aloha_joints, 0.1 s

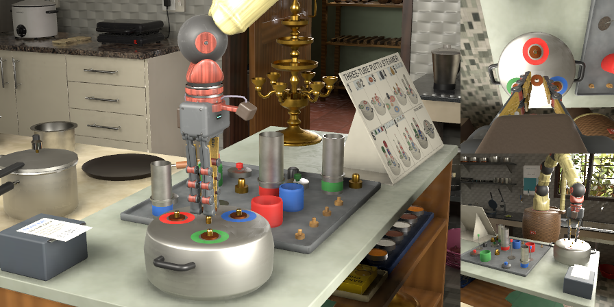R joints -41 33 25 73 0 50 36, 542 445 142, -1 -1 -100, 9 -100 1, 27. Torso joints 303. Base. Camera -153 1505 571, 50 -82 -26, -85 -52 -1
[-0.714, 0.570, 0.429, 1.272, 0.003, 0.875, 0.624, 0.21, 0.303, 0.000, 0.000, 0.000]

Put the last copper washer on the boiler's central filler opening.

[-0.714, 0.573, 0.430, 1.272, 0.003, 0.872, 0.624, 0.15, 0.303, 0.000, 0.000, 0.000]
